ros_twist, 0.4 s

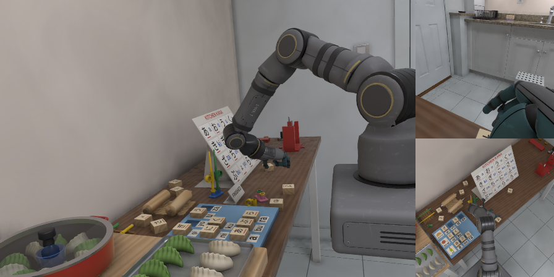R 358 -351 94, 5 -66 -75, -100 -8 0, 38, tips 13 4 105, 12 74 106, 5 36 63. Base. Camera 153 733 404, 37 -91 -18, -93 -36 -10

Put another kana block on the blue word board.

twist: {linear: {x: -0.061, y: 0.088, z: -0.045}, angular: {x: -0.02, y: -0.01, z: 0.12}}
gripper: {position: 0.038}
thumb: {thumb_x: 0.000, thumb_y: 0.000, thumb_z: 0.000}
index: {index_x: 0.000, index_y: 0.000, index_z: 0.000}
middle: {middle_x: 0.000, middle_y: 0.000, middle_z: 0.000}
cmd_vel: {linear: {x: 0.000, y: 0.000}, angular: {z: 0.000}}
